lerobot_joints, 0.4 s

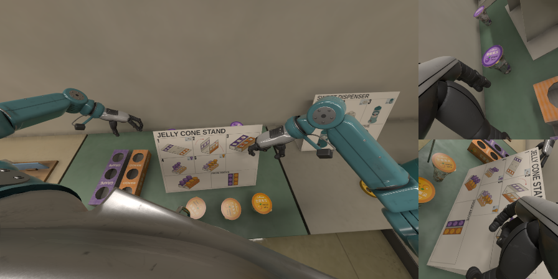R joints 54 28 -52 102 76 -88 -37, 411 -79 233, 2 -14 -99, -12 98 -14, 42, tips 15 8 118, 15 86 118, 6 44 74. L joints 30 81 -50 71 130 -54 -83, 388 530 154, 0 0 -100, -66 76 0, 90, tips 15 6 124, 21 -97 127, 4 -101 125. Torso joints 399. Base. Head 19 53. Camera 109 24 666, 56 20 -80, 33 -94 0
{"right_j1.pos": 54.0, "right_j2.pos": 27.8, "right_j3.pos": -51.7, "right_j4.pos": 102.5, "right_j5.pos": 75.9, "right_j6.pos": -88.0, "right_j7.pos": -37.3, "right_grip.pos": 44, "right_thumb_x.pos": 15.0, "right_thumb_y.pos": 7.9, "right_thumb_z.pos": 117.9, "right_index_x.pos": 15.2, "right_index_y.pos": 86.1, "right_index_z.pos": 118.5, "right_middle_x.pos": 6.1, "right_middle_y.pos": 43.6, "right_middle_z.pos": 74.5, "left_j1.pos": 30.4, "left_j2.pos": 80.7, "left_j3.pos": -50.0, "left_j4.pos": 71.1, "left_j5.pos": 130.2, "left_j6.pos": -54.0, "left_j7.pos": -83.2, "left_grip.pos": 94, "left_thumb_x.pos": 15.4, "left_thumb_y.pos": 6.4, "left_thumb_z.pos": 124.1, "left_index_x.pos": 21.0, "left_index_y.pos": -96.8, "left_index_z.pos": 126.9, "left_middle_x.pos": 4.2, "left_middle_y.pos": -100.6, "left_middle_z.pos": 125.2, "t1.pos": 398.6, "forward.pos": 0.0, "left.pos": 0.0, "turn_left.pos": 0.0, "pan.pos": 19.4, "tilt.pos": 53.4}

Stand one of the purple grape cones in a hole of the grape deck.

{"right_j1.pos": 54.1, "right_j2.pos": 27.7, "right_j3.pos": -51.8, "right_j4.pos": 102.4, "right_j5.pos": 75.9, "right_j6.pos": -88.1, "right_j7.pos": -37.2, "right_grip.pos": 44, "right_thumb_x.pos": 15.0, "right_thumb_y.pos": 7.8, "right_thumb_z.pos": 117.9, "right_index_x.pos": 15.2, "right_index_y.pos": 86.0, "right_index_z.pos": 118.5, "right_middle_x.pos": 6.2, "right_middle_y.pos": 43.6, "right_middle_z.pos": 74.6, "left_j1.pos": 30.3, "left_j2.pos": 80.6, "left_j3.pos": -50.0, "left_j4.pos": 70.9, "left_j5.pos": 130.4, "left_j6.pos": -54.1, "left_j7.pos": -83.4, "left_grip.pos": 94, "left_thumb_x.pos": 15.3, "left_thumb_y.pos": 6.7, "left_thumb_z.pos": 124.0, "left_index_x.pos": 21.2, "left_index_y.pos": -101.7, "left_index_z.pos": 124.9, "left_middle_x.pos": 4.2, "left_middle_y.pos": -100.4, "left_middle_z.pos": 125.2, "t1.pos": 398.6, "forward.pos": 35.4, "left.pos": -88.4, "turn_left.pos": -2.6, "pan.pos": 19.3, "tilt.pos": 53.4}
